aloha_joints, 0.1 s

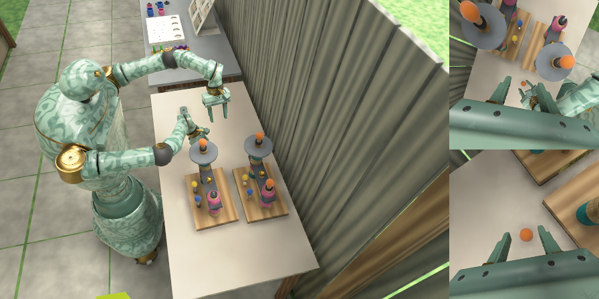R joints 88 -14 -109 67 82 -89 127, 523 115 85, 49 -7 -87, -14 -99 0, 56. L joints 112 17 -83 67 138 -110 20, 585 57 375, 10 -25 -96, -93 -37 0, 52. Torso joints 303. Base. Camera 625 -856 1309, -1 62 -79, 100 2 0
[1.953, 0.304, -1.442, 1.176, 2.403, -1.926, 0.348, 0.48, 1.537, -0.252, -1.897, 1.171, 1.428, -1.559, 2.218, 0.51, 0.303, 0.000, 0.000, 0.000]

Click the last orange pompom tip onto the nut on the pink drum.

[1.954, 0.304, -1.442, 1.177, 2.403, -1.926, 0.349, 0.48, 1.455, -0.276, -1.933, 1.085, 1.346, -1.487, 2.185, 0.51, 0.303, 0.000, 0.000, 0.000]
